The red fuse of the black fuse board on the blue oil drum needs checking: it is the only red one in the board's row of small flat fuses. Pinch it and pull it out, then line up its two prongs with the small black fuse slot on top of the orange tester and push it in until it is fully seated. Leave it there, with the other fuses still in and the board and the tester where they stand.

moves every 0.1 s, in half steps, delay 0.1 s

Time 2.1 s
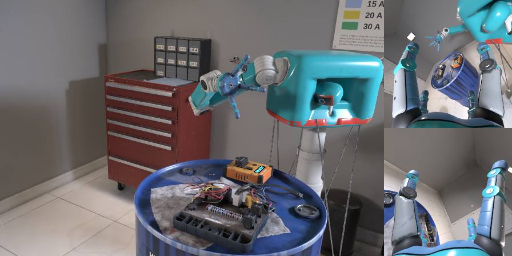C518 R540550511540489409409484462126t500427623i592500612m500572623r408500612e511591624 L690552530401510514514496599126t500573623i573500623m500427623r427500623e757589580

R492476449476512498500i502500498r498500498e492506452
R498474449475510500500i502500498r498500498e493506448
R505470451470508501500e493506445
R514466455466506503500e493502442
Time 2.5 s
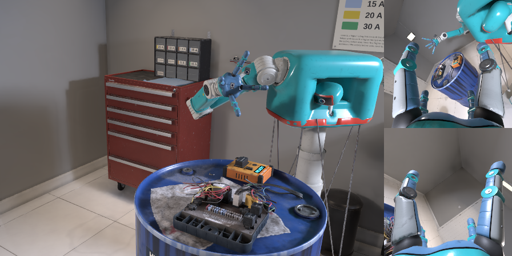C518 R539544500532471410406480473126t500427623i590500613m500572623r410500613e510592613 L690552530401510514514496599126t500573623i573500623m500427623r427500623e757589580

R524466459463502505500
R536466459462498510500i504500497r496500497e498498429
R543470452460496511500e502498419
R544480445462494512500e504492412
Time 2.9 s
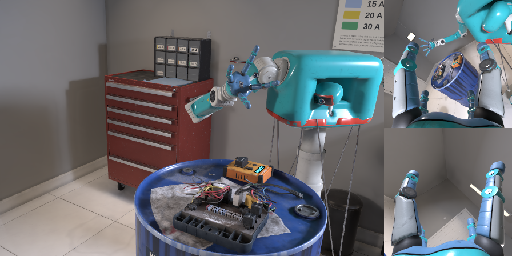C518 R544538492532451419406470480126t500427623i590500614m500572623r410500614e508592599 L690552530401510514514496599126t500573623i573500623m500427623r427500623e757589580

R540494438466494514500i503500497r497500497e508486411
R536504431470496515500i503500497r497500497
R534506432474496517500i503500497r497500497
R537508435474496520500 L500498503
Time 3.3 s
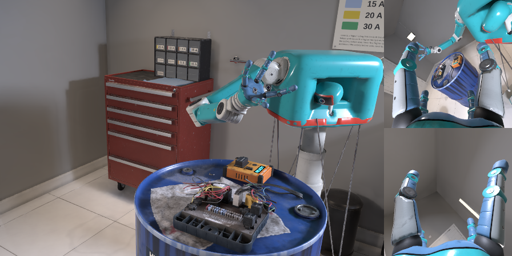C518 R554536476542435437412455487126t500427623i593500612m500572623r407500612e510590580 L690552530401510514514496599126t500573623i573500623m500427623r427500623e757588580

R537508441473498527500
R539506448471496531500e516456422
R534504455471496534500e516448428
R529504461473496538500e517444432
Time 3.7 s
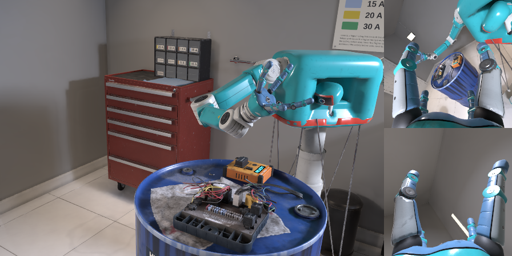C518 R563538464558433453423436496126t500427623i593500611m500572623r407500611e514582562 L690552530401510514514496599126t500573623i573500623m500427623r427500623e758589580

R520504469473494541500e519442439
R510502476473494544500e517436446
R503502483474494548500e516432453
R506506492474492559500e516428462
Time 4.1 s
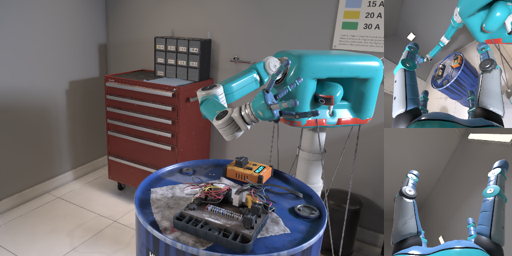C518 R568540457579447469447416509126t500427623i593500611m500572623r407500611e518569548 L690552530401510514514496599126t500573623i573500623m500427623r427500623e758589580

R524520504474490571500e513430470
R544540516474488582500
R548560523474486585500
R537570523474484582500
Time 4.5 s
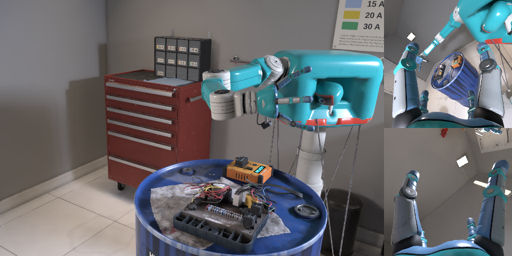C518 R575548459598492483497404527126t500427623i593500611m500572623r407500611e521554541 L690552530401510514514496599126t500573623i573500623m500427623r427500623e758588580

R520572520474484579500
R501570518474484576500e501454501
R481564515475484572500e500454503
R466556511475484569500e500460503
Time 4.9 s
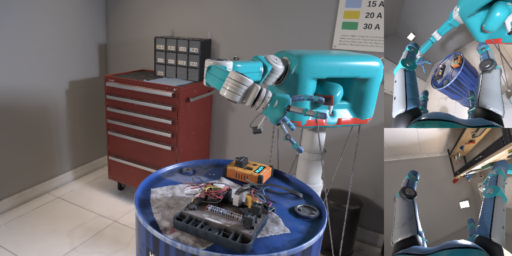C518 R577565463588546490544424547126t500427623i593500611m500572623r407500611e521545540 L690552530402509514514496599126t500573623i573500623m500427623r427500623e757589580

R455546508477482568500e501462504
R443538505477482565500e499468507
R438528502478484561500e497470508
R434520501481486558500e497470508
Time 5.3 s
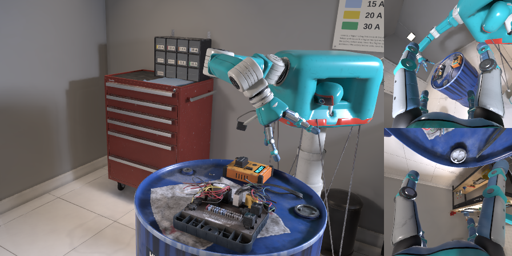C518 R566577463558581488566463565126t500427623i593500611m500572623r407500611e521537541 L690552530401509514514496599126t500573623i573500623m500427623r427500623e757589580

R434512498483486554500e499474507
R434504498484486549500e497476508
R436498498486486545500e497478508
R441492497488488542500e499480510
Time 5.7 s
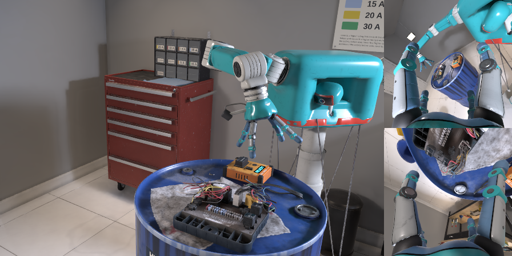C518 R551579462524595480566499575126t500427623i593500611m500572623r407500611e521531544 L690552530402510514514496599126t500573623i573500623m500427623r427500623e758589580

R443490497488490540500e497484508
R449486497490490535500e496486510
R455486500493490530500e497488508
R460486500493492527500e497488508
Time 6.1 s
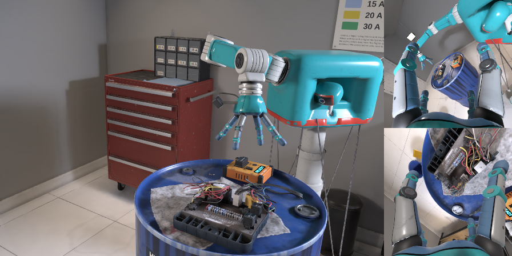C518 R538577461499596473557523579126t500427623i593500611m500572623r407500611e520527546 L690552530402510514514496599126t500573623i573500623m500427623r427500623e758588580

R467486498494494523500
R473486498496494518500
R477488500497496514500
R484492501497498511500
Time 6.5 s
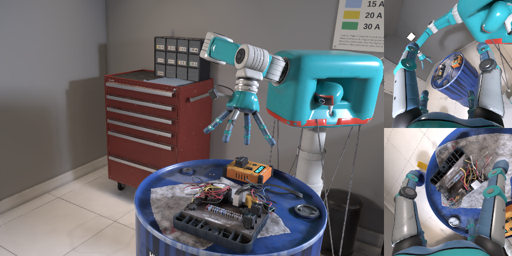C518 R531575460485594469548535580126t500427623i593500611m500572623r407500611e519525547 L690552530402510514514496599126t500573623i573500623m500427623r427500623e758589580

R491494503499498507500
R496496501
hold
hold
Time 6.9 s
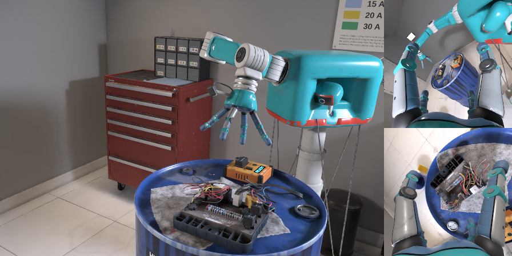C518 R529574460481593468546538581126t500427623i593500611m500572623r407500611e519525548 L690552530402510514514496599126t500573623i573500623m500427623r427500623e758589580

hold
hold
R500496503
R501494504
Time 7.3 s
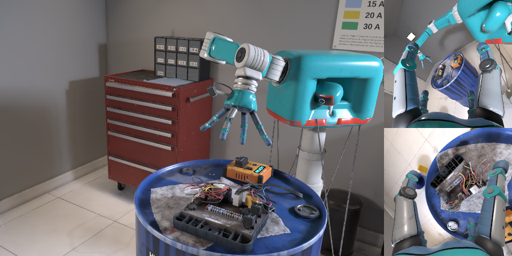C518 R529574460481593468546537581126t500427623i593500611m500572623r407500611e519525547 L690552530402510514514496599126t500573623i573500623m500427623r427500623e758589580

hold
hold
hold
R499500501 L499500501
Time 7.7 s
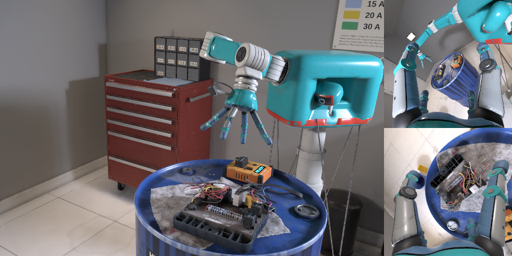C518 R529574460481593468546537581126t500427623i593500611m500572623r407500611e519525548 L690552530402510514514496599126t500573623i573500623m500427623r427500623e758589580

R499508501e499516499 L499508501e497514500
R499522501e496540499 L500522503e494530497
R499538501e494558497 L500536500e496544499
R499548501e494562497 L500546500e494552500
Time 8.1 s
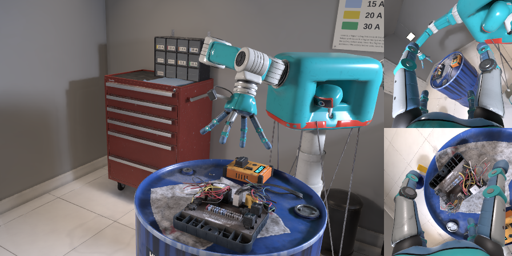C518 R529578460481593468546537581126t500427623i593500611m500572623r407500611e519529547 L690556530402509514514496599126t500573623i573500623m500427623r427500623e757592580

R500548503e494560497 L499550501e496552501
R500540503e497554497 L500542503e497548500
R499538501e497552497 L500538503e499546499
R500540500e497554497 L499538501e499546499
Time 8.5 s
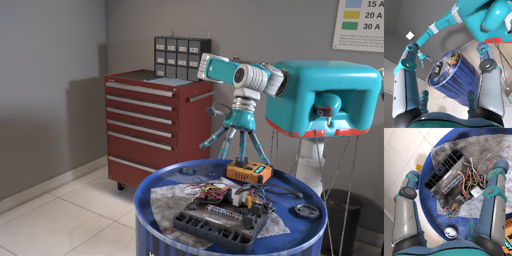C518 R529588460481593468546537581126t500427623i593500611m500572623r407500611e517542547 L690566530401509514514496599126t500573623i573500623m500427623r427500623e756603580

R501540501e497552497 L499538501e499546499
R501538501e497552497 L500538503e499544499
R500532503e497550497 L500534503e500542497
R500528503e497550497 L500530503e500540494
